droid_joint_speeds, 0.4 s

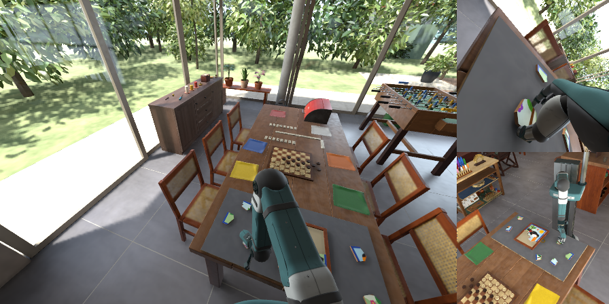R joints -18 65 127 -54 -30, 455 121 788, 23 -24 -94, 76 66 1, 31, tips 16 14 124, 15 76 125, 6 44 64. Torso joints 749. Base. Camera 26 183 1715, 79 9 -61, 11 -99 0

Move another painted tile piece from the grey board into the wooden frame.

[0.19, -0.41, 0.18, 0.40, 0.67, 0.83, 0.000, 0.000, 0.000, 0.000, 0.000, 0.000, 0.000, 0.000, 0.000, 0.000, 0.000, 0.000, 0.000]
